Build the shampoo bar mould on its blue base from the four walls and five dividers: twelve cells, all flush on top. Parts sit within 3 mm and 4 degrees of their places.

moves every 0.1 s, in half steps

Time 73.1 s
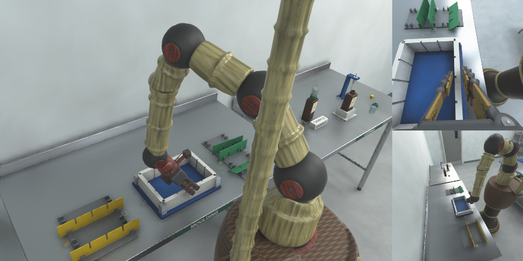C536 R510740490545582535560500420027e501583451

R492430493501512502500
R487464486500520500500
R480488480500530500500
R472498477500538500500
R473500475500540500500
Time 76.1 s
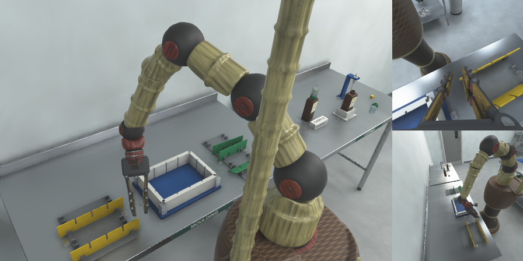C536 R465735452511584447402501481027e500586459

R471498476501540502500
R473498475498540501500
R471500476498540501500
R471500476501540502500
R471500476501540502500
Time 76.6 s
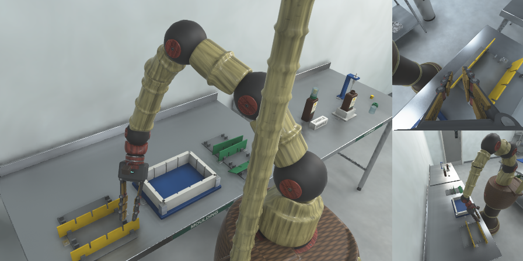C536 R456736446491584446402501517027e501584456

R471498476499540503500
R471498476499540503500
R472500477500540500500
R472500477500540500500
R471498476501540502500
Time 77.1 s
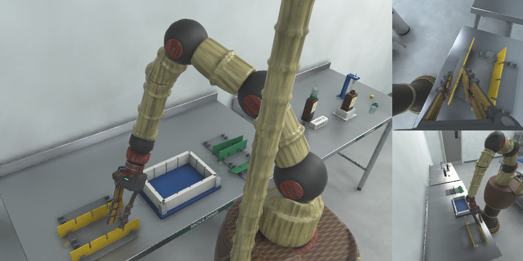C536 R448736440473584453414501551027e501582451

R473498475499540503500
R474498477498540501500
R476500480500536500500
R479500483501530502500
R488498488501520502500
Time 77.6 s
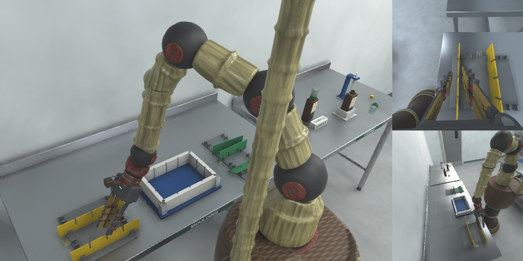C536 R441737434458583464436501577027e501581443

R497496493500510500500
hold
R502496499
hold
hold
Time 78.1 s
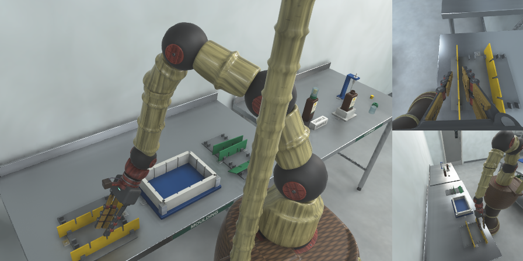C536 R440737434457583466439501579027e501581442

R504502498501500502500
R504508498
R503522501499502503500
R503536501
R504546500
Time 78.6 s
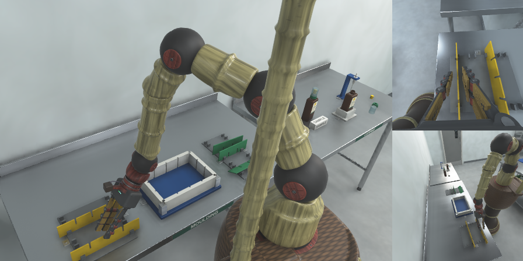C536 R440742434455583466440500580027e499585443

R502544499501500502473
R504530498
R505514498
R504502498
hold
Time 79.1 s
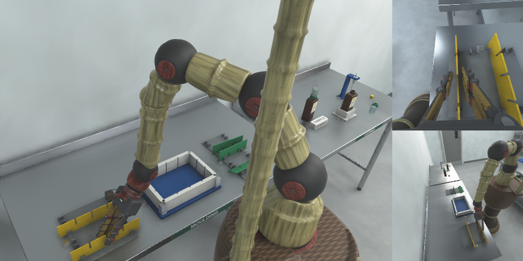C536 R440750434455582466440500580024e497592445

hold
hold
hold
hold
R504476498
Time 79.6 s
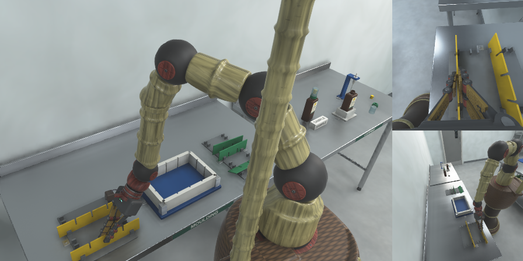C536 R440750434455583466440500580003e496592445

R504450500
R503416501
R508396503
R516398517
R533422533
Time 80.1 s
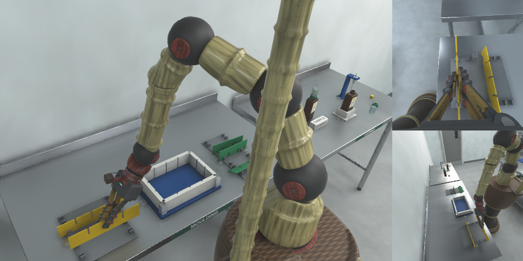C536 R441730435455583467440499580003e506575441

R552456556
R569482574499500498500
R579496583
R580498585
R582498584
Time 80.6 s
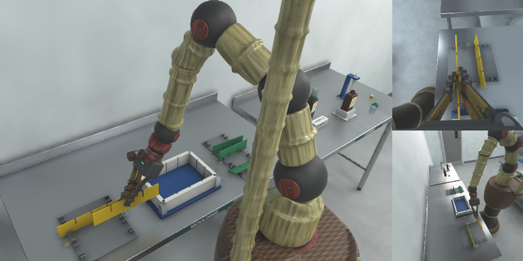C536 R458725454455583466440500580003e518570453

R582498584503498497500
R583498586
R581498586
R581498586
R582498588
